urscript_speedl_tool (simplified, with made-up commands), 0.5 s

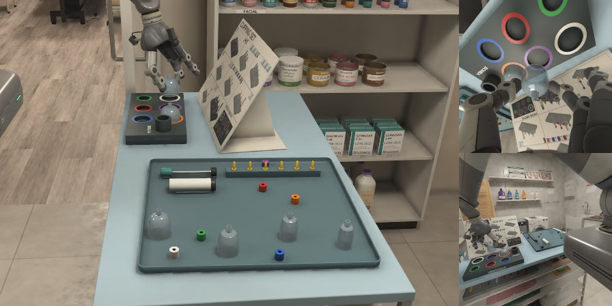R -164 582 1574, 26 95 -15, 52 -1 85, 46, tips 0 -37 176, 30 95 176, 0 33 178, -30 101 174. Base. Camera 703, 1 46 89, 100 -3 0

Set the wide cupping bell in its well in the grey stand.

speedl(in_tool([0.035, 0.012, 0.067, 0.02, 0.00, 0.05]), a=5)
rq_move(203)
set_thumb([0.000, 0.000, 0.000])
set_index([0.000, 0.000, 0.000])
set_middle([0.000, 0.000, 0.000])
set_ring([0.000, 0.000, 0.000])
set_base([0.000, 0.000, 0.000])
